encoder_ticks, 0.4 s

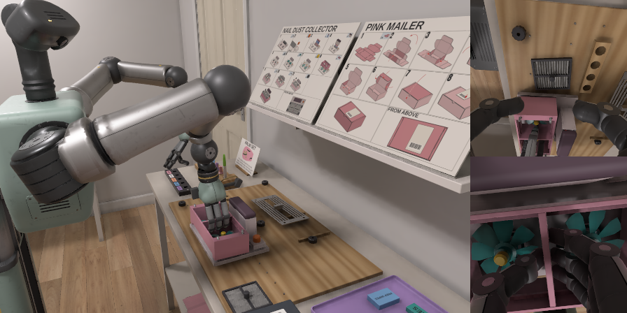R joints 110 8 -116 111 -65 7 -78, 446 -11 71, 8 -4 -100, -3 -100 4, 0, tips 0 -10 144, 23 7 146, 0 7 146, -23 8 147. L joints 124 59 -118 117 -71 23 -32, 471 255 174, 0 -24 -97, 100 -1 0, 47, tips 0 33 129, 23 -102 129, 0 -31 131, -23 -100 131. Torso joints 662. Base. Camera 145 -936 614, 35 88 -32, 92 -38 -4
3301,2138,732,3308,1307,2125,1160,0,0,-10,144,23,7,146,0,7,146,-23,8,147,3455,2715,701,3377,1243,2311,1689,47,0,33,129,23,-102,129,0,-31,131,-23,-100,131,662,0,0,2048

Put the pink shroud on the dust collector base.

3297,2142,730,3309,1313,2121,1157,0,0,18,127,23,-8,139,0,-10,138,-23,-11,137,3455,2715,701,3377,1243,2311,1689,47,0,35,132,23,-102,129,0,-33,133,-23,-103,128,662,0,0,2048
